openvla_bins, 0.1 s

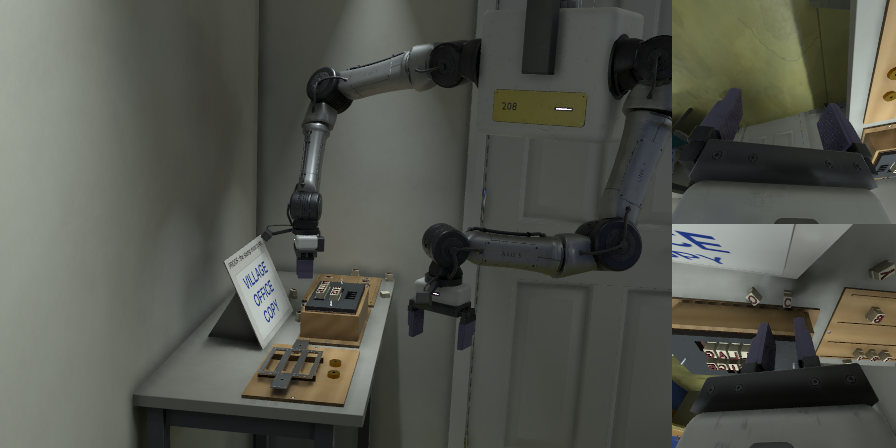R -81 124 1955, -3 98 20, -13 -20 97, 26. L 196 209 1420, -3 98 19, -79 -15 60, 94. Base. Camera 612, 3 -98 -19

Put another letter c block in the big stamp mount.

127 139 132 128 140 130 70 128 128 128 128 128 128 255 128 128 128
